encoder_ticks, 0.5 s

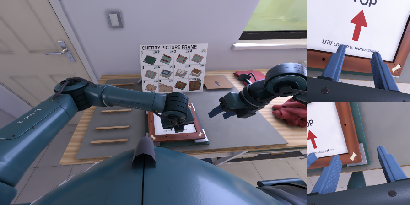R joints 79 89 -76 138 -91 76 51, 332 -287 979, 22 18 -96, -1 -98 -18, 58. L joints 78 1 -92 108 -119 83 111, 332 -123 910, 23 -22 -95, 3 -97 23, 41. Torso joints 394. Base. Head -4 48. Camera 108 -5 1321, 67 -5 -74, -7 -100 0
2943,3057,1181,3620,1010,2911,2631,58,2934,2060,1001,3277,697,2996,3308,41,394,0,0,2048,2003,2592

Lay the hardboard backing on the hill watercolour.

2942,3058,1180,3619,1010,2910,2629,58,2934,2059,1000,3276,697,2996,3308,41,394,0,-73,2048,2003,2592
